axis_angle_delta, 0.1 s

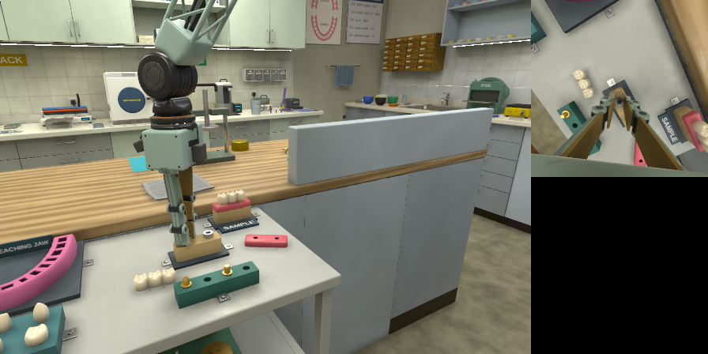R 647 531 69, 0 0 -100, 80 -60 0, 22. Camera -17 657 408, 85 -43 -31, -45 -89 -1

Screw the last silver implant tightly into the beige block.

position: -0.1 0.0 0.0; gripper: 3.5
